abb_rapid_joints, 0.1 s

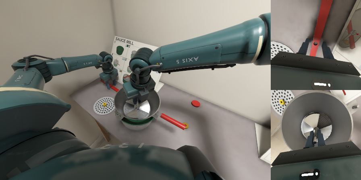R joints 118 -12 -110 91 -68 59 41, 347 160 138, 11 13 -99, 81 -59 1, 11. L joints 71 65 -82 84 -97 81 -83, 474 427 13, -1 1 -100, 98 -21 -2, 44. Torso joints 427. Base. Camera 100 38 478, 63 33 -70, 47 -88 0
T_ROB_R: MoveAbsJ [117.5,-12.1,-109.9,91.0,-68.4,59.3,41.4], vmax, fine, tool0;
T_ROB_R: g_MoveTo 11.3;
T_ROB_L: MoveAbsJ [70.8,64.9,-82.1,83.6,-97.4,80.8,-83.2], vmax, fine, tool0;
T_ROB_L: g_MoveTo 43.8;
Set_torso [427.2];
Set_base [0.0,0.0,0.0];

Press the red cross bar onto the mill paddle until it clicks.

T_ROB_R: MoveAbsJ [117.1,-12.1,-109.9,90.5,-68.0,59.7,40.7], vmax, fine, tool0;
T_ROB_R: g_MoveTo 0.5;
T_ROB_L: MoveAbsJ [70.7,64.5,-82.2,83.1,-97.4,80.9,-83.4], vmax, fine, tool0;
T_ROB_L: g_MoveTo 44.2;
Set_base [-0.1,-0.1,0.0];
